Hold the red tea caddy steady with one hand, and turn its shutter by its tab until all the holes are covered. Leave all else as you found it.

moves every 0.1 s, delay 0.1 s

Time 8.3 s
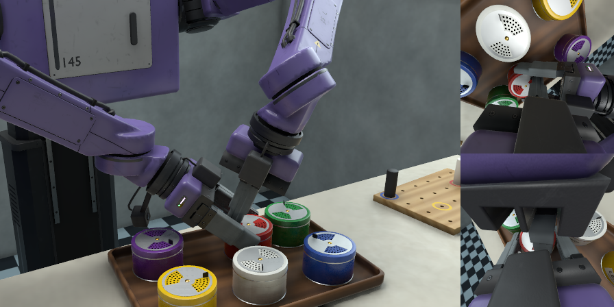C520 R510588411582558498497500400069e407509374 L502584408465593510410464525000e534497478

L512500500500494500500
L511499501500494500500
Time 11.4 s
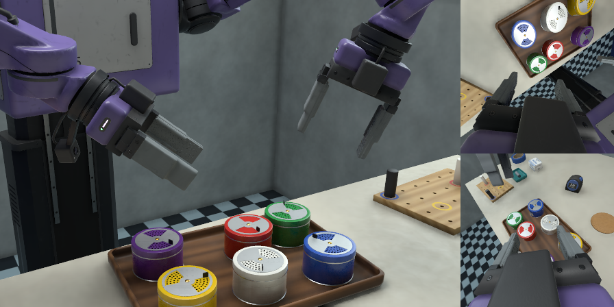C520 R490558398582558498498500400079e375483381 L536556416464593506408464515079e541488494

hold
hold
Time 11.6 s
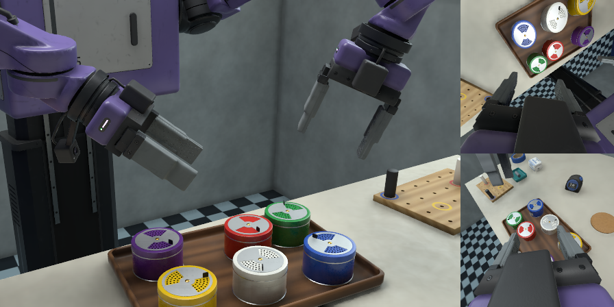C520 R489558398582558498498500400079e375483381 L536556416464593506408464515079e541488494

hold
hold
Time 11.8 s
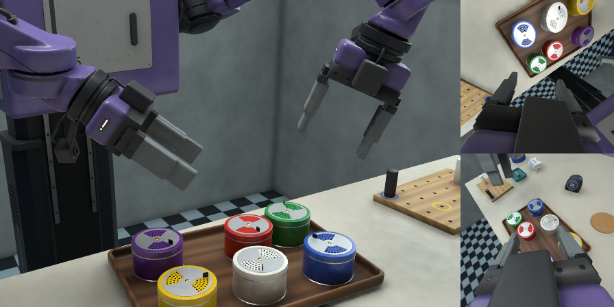C520 R489558398582558498497500400079e375483381 L536556416465593506408464515079e541488494

hold
hold
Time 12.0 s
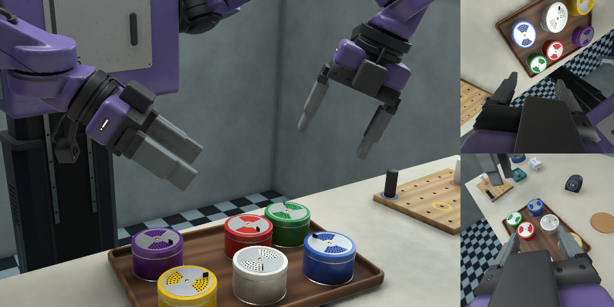C520 R489558398582558498497500400079e375483381 L536556416465593506408464515079e541488494

hold
hold
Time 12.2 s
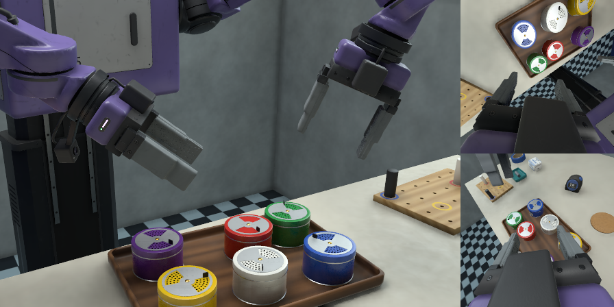C520 R489558398582558498497500400079e375483381 L536556416465593506408464515079e541488494

done
